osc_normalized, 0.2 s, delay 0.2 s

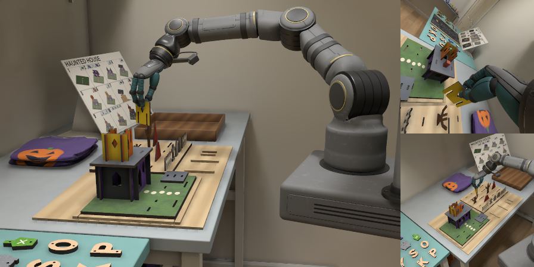R 579 41 195, 8 14 -99, 31 94 16, 0, tips 13 33 105, 17 46 105, 3 46 106. Base. Camera -94 1107 415, 42 -88 -23, -90 -43 -1

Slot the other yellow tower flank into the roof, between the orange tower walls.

[-0.060, 0.228, 0.073, 0.001, -0.001, 0.227, 0.99, 0.000, 0.000, 0.000, 0.000, 0.000, 0.000, 0.000, 0.000, 0.000, 0.000, 0.000, 0.000]
